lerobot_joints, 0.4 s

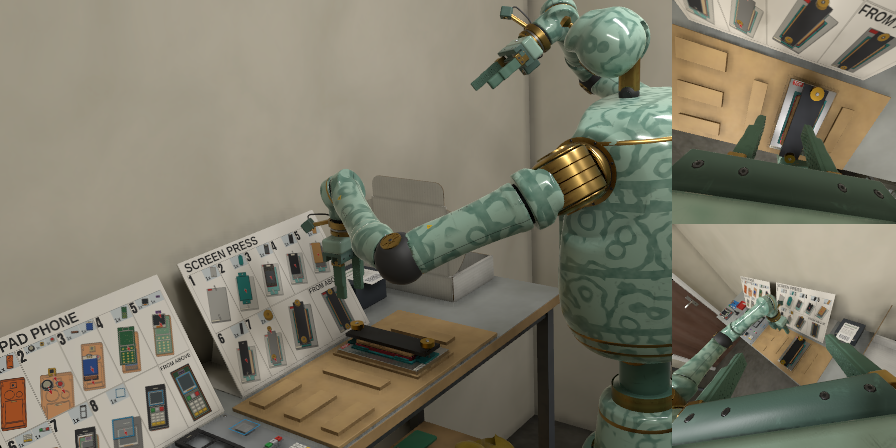R joints 105 39 -50 126 -116 92 24, 368 -36 1406, 47 68 -56, 74 -65 -17, 110. L joints 62 40 -51 87 111 -131 -93, 516 281 1026, 0 0 -100, 8 -100 0, 50. Torso joints 417. Base. Camera -635 1601 1705, 64 -71 -29, -76 -64 -8
{"right_j1.pos": 104.8, "right_j2.pos": 38.6, "right_j3.pos": -50.4, "right_j4.pos": 126.0, "right_j5.pos": -116.4, "right_j6.pos": 91.7, "right_j7.pos": 24.3, "right_grip.pos": 100, "left_j1.pos": 61.6, "left_j2.pos": 39.6, "left_j3.pos": -51.3, "left_j4.pos": 86.7, "left_j5.pos": 111.3, "left_j6.pos": -130.7, "left_j7.pos": -92.5, "left_grip.pos": 46, "t1.pos": 417.3, "forward.pos": 0.0, "left.pos": 0.0, "turn_left.pos": 0.0}

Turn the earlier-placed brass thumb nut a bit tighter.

{"done": true}
